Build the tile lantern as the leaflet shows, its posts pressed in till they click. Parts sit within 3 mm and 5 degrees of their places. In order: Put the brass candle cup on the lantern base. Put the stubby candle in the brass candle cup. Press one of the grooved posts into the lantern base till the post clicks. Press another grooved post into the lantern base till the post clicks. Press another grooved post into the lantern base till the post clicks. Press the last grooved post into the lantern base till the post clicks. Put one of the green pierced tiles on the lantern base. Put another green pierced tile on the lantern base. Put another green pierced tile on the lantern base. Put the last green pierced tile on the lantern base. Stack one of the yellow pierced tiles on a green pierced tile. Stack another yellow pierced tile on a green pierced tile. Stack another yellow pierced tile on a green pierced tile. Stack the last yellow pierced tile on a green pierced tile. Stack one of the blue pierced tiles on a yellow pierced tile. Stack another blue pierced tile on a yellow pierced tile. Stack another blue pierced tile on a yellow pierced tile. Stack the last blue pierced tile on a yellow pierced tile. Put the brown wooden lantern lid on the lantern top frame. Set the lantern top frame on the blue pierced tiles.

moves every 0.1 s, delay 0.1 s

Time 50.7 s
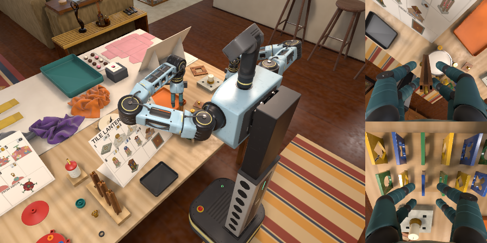C546 R571765577500600500433500426040t519472631i519528631m481528631r481472631e643688555 L489718492500600500501500600036t519526631i519474631m481484630r481515630e450672425

B507481461
L503500501 B509476450
B510472441
B511468433
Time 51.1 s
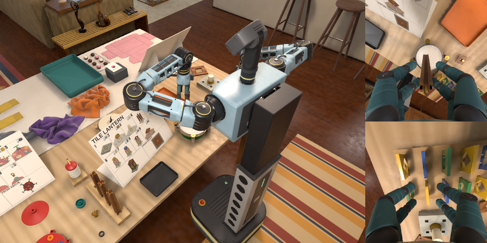C546 R590766584500600500424500435040t519472631i519528631m481528631r481472631e657688553 L498718509500600500513500599036t519526631i519474631m481484630r481515630e451672445

B512465426
R502500498 B513463421
B513462419
B513461418
